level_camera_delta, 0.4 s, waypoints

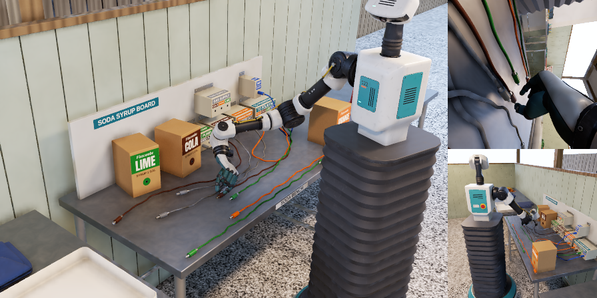R 1 1021 1702, -39 74 -54, 79 -3 -61, 11, tips 15 29 124, 15 65 125, 7 43 75, -10 40 66, -22 39 59. Base. Camera 1053, 0 44 90, 100 -1 0

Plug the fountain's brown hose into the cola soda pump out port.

R500515499500499500501t500500500i500500500m500500500r500500500l500500500 B500500500
